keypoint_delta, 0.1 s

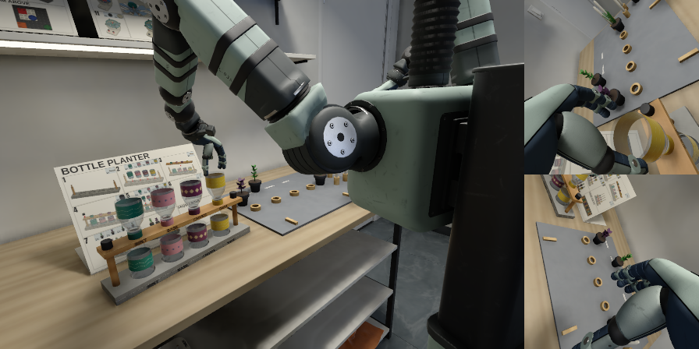R 371 85 902, 0 100 1, -96 0 28, 81, tips 13 -10 103, 18 89 104, 3 90 105, -11 90 102. L -149 192 753, -1 100 0, -43 0 -90, 66, tips 13 0 105, 20 -78 106, 5 -78 106, -8 -33 56. Base. Camera 1218, -2 28 96, 100 5 0

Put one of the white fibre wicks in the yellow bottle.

R500500499500500501500499501 L509493510504500506497500493t500495500i500505500m501505500r500500500 B500500500
